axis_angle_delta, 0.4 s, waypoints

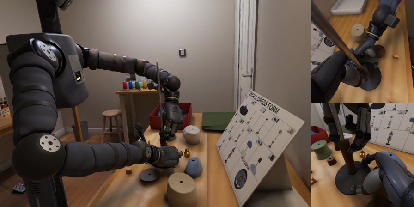R 444 -106 833, -5 67 -74, 98 17 10, 70, tips 21 4 124, 24 88 125, 9 90 125, -10 40 65, -21 39 58. L 443 -76 927, -39 6 -92, -29 94 19, 18, tips 16 -29 124, 23 -61 125, 6 -63 125, -9 -40 59, -21 -39 53. Base. Camera 394 -878 1270, 3 97 -25, 100 -5 -8

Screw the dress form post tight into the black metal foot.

right position: -0.1 -0.1 -1.0; rotation: -0.72 0.69 -0.04 0.9; gripper: 6.8; thumb: -0.6 0.2 0.0; index: 0.0 0.0 0.0; middle: -0.3 -0.2 0.0; ring: 0.0 0.0 0.0; little: 0.0 0.0 0.0
left position: 0.1 -0.1 -0.1; rotation: 0.01 0.00 -1.00 26.5; gripper: 0.2; thumb: 0.0 -2.0 -0.7; index: -0.1 1.2 -0.4; middle: 0.0 1.0 -0.4; ring: -0.1 -0.1 -0.2; little: 0.0 -0.1 -0.1
base: 0.0 0.0 0.0
